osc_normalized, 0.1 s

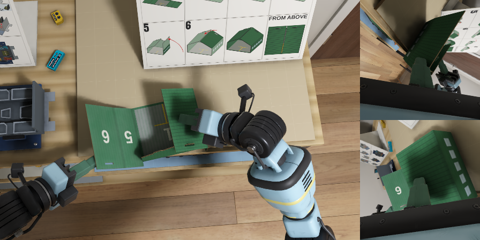R 585 -243 112, 46 60 -65, -19 -65 -73, 0. L 539 -19 110, 38 -75 -54, 34 -42 84, 0. Base. Camera 380 -163 991, 23 -8 -97, -24 -97 2

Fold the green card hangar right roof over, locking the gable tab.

[0.000, 0.000, 0.000, 0.000, 0.000, 0.000, 1.00, 0.003, -0.087, 0.051, 0.031, -0.045, -0.056, 1.00, 0.000, 0.000, 0.000]
